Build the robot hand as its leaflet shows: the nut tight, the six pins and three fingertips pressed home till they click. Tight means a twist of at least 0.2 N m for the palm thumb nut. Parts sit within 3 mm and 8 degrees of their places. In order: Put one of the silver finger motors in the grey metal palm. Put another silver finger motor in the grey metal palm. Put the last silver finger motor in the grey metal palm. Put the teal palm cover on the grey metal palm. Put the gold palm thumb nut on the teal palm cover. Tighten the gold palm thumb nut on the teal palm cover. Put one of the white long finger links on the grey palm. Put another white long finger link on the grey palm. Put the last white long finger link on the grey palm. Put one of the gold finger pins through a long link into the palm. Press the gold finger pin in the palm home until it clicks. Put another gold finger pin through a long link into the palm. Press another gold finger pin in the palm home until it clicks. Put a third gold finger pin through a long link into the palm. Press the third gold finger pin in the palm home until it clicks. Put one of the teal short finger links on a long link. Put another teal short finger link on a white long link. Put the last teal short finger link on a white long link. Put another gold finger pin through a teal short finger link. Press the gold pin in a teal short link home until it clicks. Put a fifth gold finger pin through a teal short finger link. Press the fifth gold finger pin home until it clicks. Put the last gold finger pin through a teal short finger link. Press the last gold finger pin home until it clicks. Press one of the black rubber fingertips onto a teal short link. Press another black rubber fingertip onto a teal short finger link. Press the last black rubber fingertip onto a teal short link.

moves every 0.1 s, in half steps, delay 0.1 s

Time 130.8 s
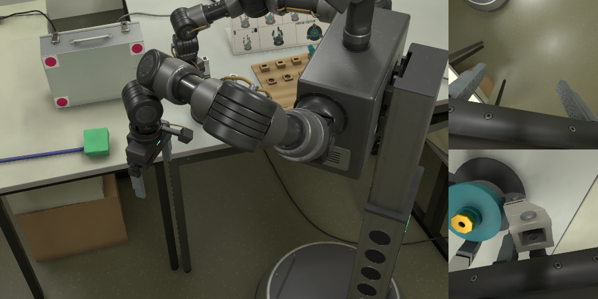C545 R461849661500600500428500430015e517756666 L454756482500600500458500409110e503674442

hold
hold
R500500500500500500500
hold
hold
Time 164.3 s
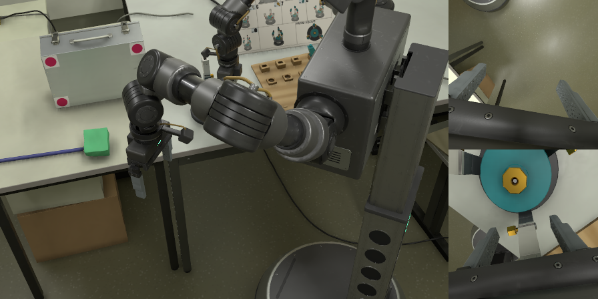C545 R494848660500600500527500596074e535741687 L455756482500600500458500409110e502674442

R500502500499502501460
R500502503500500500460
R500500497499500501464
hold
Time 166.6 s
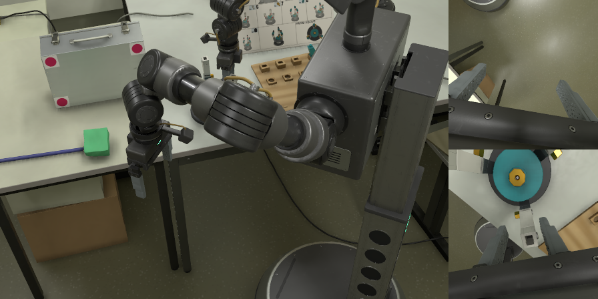C545 R495830660499600500528500596050e539731690 L455756482500600500458500409110e503674442

R542460540500492500500
R559482560499488499500e567480537
R576506576499484499500
R586520583500482500500
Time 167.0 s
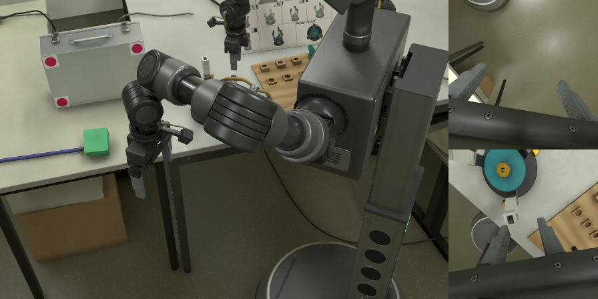C545 R502821668500600500523500597044e550724695 L454756482500600500458500409110e503674442

R594530590501480499500
R592528589501480499500e611538543
R592528589500480500500e614538535
R592528589500482500500
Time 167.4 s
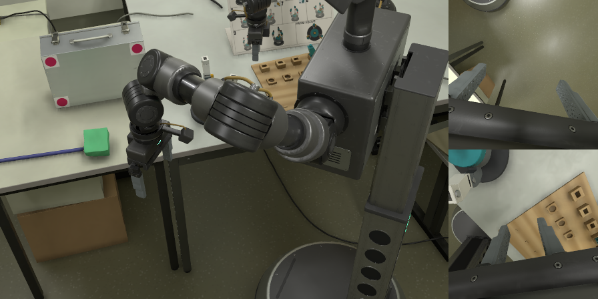C545 R521826685500600500509500600044e571729705 L455756482500600500458500409110e503674442

R592528589500482500500e606532516
R592528589500482500500e606534511
R594528590501480499500e599534504
R591526590501480499500e585526498
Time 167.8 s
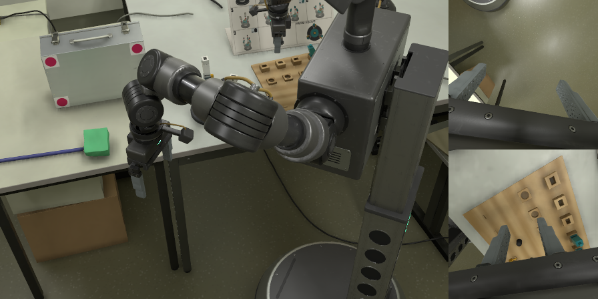C545 R540832704500600500496500600044e594736709 L455756482500600500458500409110e503674442

R591526587500480500500e581528494
R591528587500480500500e572524494
R586532583500482500500
R578534578501484501500
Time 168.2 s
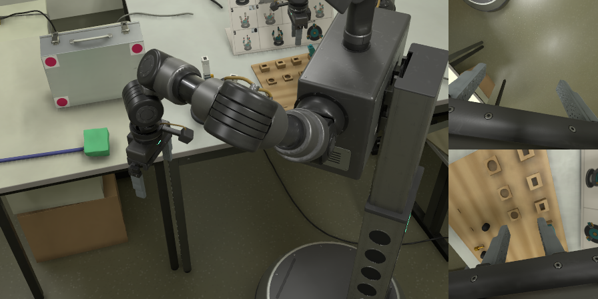C545 R559837722500600499482501598044e611741708 L455756482500600500458500409110e503674442

R562536560503488500500
R543536544501490499500
R523530525
R510524510
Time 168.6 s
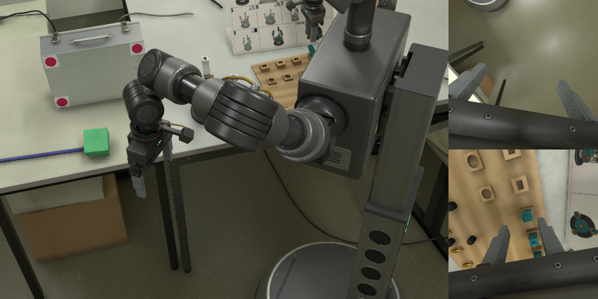C545 R572845735500600500473500596044e616744707 L455756482500600500458500409110e503674442

R503512503501500501500
R500504500
hold
hold
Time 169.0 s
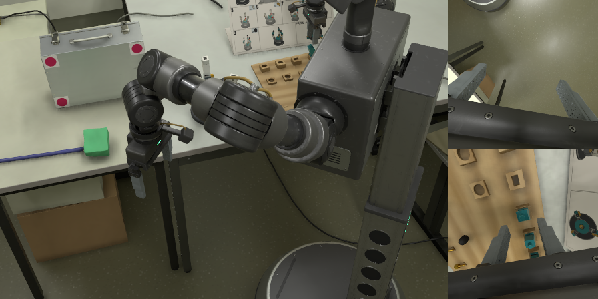C545 R574848736500600500472500596044e616745707 L455756482500600500458500409110e503674442

hold
hold
hold
R499500499
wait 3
R500508500500498500500
